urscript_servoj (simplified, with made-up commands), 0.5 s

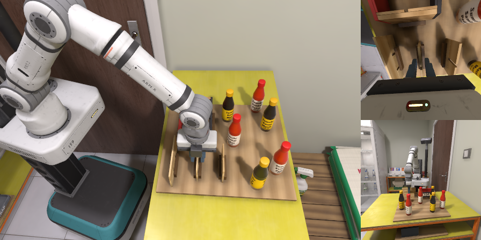R joints -2 39 94 1 47 77, 638 24 911, -1 1 -100, 97 26 0, 20. Torso joints 504. Base. Camera 780 -364 1600, -28 58 -77, 93 35 -7
servoj([-0.0379, 0.6887, 1.6338, 0.0109, 0.8250, 1.3377])
rq_move(208)
set_torso([0.504])
set_base([0.000, 0.000, 0.0000])

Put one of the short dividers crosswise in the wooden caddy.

servoj([-0.0382, 0.7031, 1.6360, 0.0110, 0.8066, 1.3376])
rq_move(255)
set_base([0.000, 0.000, -0.0001])
